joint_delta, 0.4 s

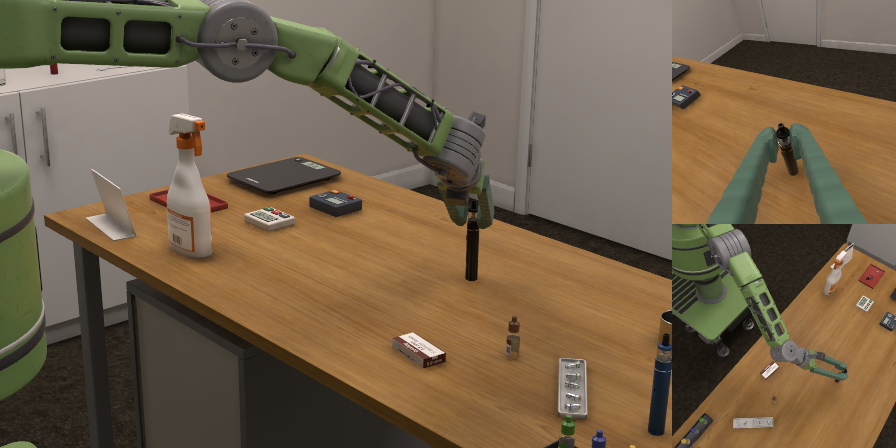R joints 20 89 36 71 44 78, 987 -107 130, 65 47 -60, 56 -83 -4, 18. Torso joints 85. Camera -387 -1366 784, 61 72 -34, 76 -65 0

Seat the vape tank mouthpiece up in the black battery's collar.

R504513488520510489482
